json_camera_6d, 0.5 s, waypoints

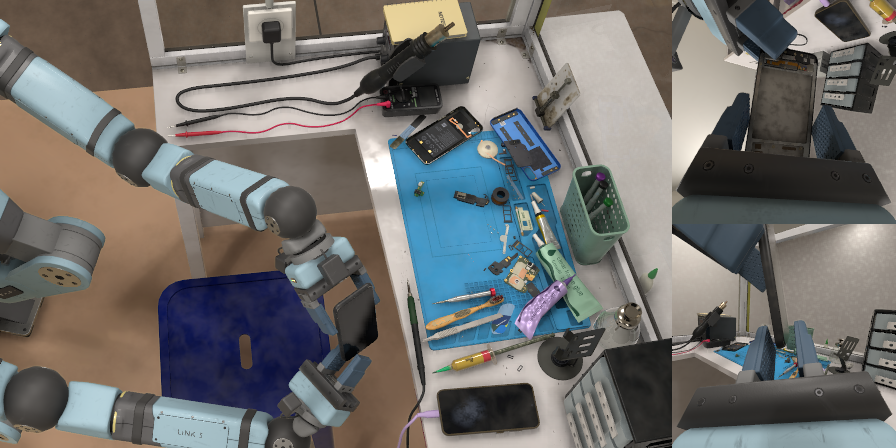R 26 204 1434, 60 -79 -14, 62 57 -54, 24. L 18 130 1383, 49 85 21, 78 -53 33, 70. Camera 1518, 5 -47 -88
{"right": {"position": [0.026, 0.204, 1.434], "rotation": [-0.504, -0.243, -0.829, 0.619, 0.568, -0.543], "gripper": 0.024}, "left": {"position": [0.018, 0.130, 1.383], "rotation": [-0.390, 0.000, 0.921, 0.780, -0.532, 0.330], "gripper": 0.070}}

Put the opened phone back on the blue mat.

{"right": {"position": [-0.004, 0.241, 1.440], "rotation": [-0.504, -0.243, -0.829, 0.619, 0.568, -0.543], "gripper": 0.024}, "left": {"position": [0.021, 0.108, 1.367], "rotation": [-0.465, 0.053, 0.884, 0.737, -0.530, 0.419], "gripper": 0.066}}
